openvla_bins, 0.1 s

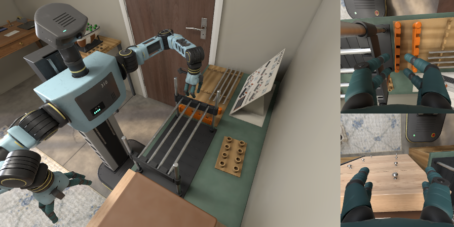R -332 272 567, 7 66 75, 55 -65 52, 112, tips 19 -66 131, 19 66 131, -19 66 131, -19 -66 131. L 124 -114 933, 7 65 75, 56 -65 51, 28, tips 19 22 131, 19 -22 131, -19 -22 131, -19 22 131. Base. Camera 835, -7 -66 -75

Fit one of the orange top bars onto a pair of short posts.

128 128 128 128 128 128 255 128 128 128 128 128 128 128 128 128 128 128 128 129 138 139 128 128 128 64 128 128 128 128 128 128 128 128 128 128 128 128 128 128 128
